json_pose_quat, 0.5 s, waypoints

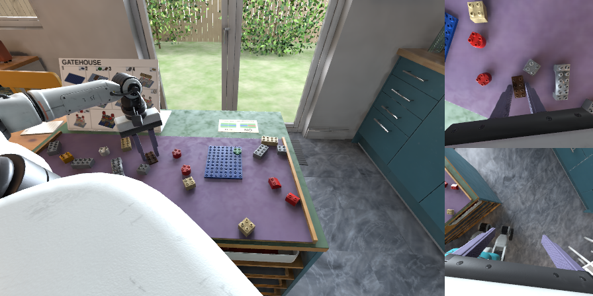R 360 -270 347, 0 0 -100, 0 -100 0, 128. L 273 619 28, 0 0 -100, -99 15 0, 36. Base. Head 48 41. Camera 126 63 504, 51 56 -66, 74 -67 0
{"right": {"position": [0.360, -0.270, 0.347], "rotation": [0.001, -1.000, 0.000, 0.000], "gripper": 0.128}, "left": {"position": [0.273, 0.619, 0.028], "rotation": [0.001, 0.650, -0.760, -0.001], "gripper": 0.036}, "base": [0.000, 0.000, 0.000], "head": [0.837, 0.715]}

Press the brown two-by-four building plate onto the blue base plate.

{"right": {"position": [0.360, -0.270, 0.346]}, "left": {"position": [0.274, 0.617, 0.046], "rotation": [0.001, 0.645, -0.765, 0.000], "gripper": 0.000}, "head": [0.822, 0.714]}
